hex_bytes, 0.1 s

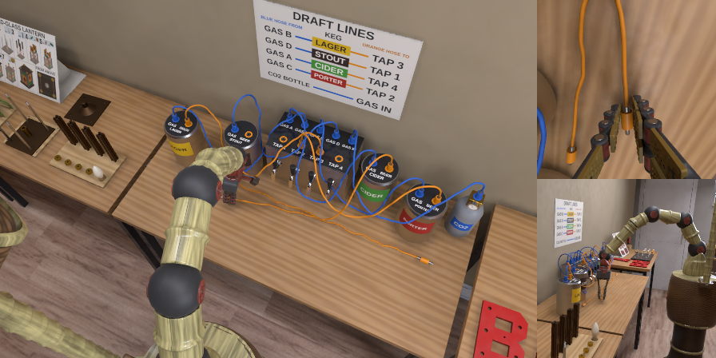R -222 1424 810, -17 98 4, -18 1 -98, 17. Base. Camera 2242, -5 85 53, 100 6 0

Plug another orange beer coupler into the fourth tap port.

7A68FA743800800800FFF800800800
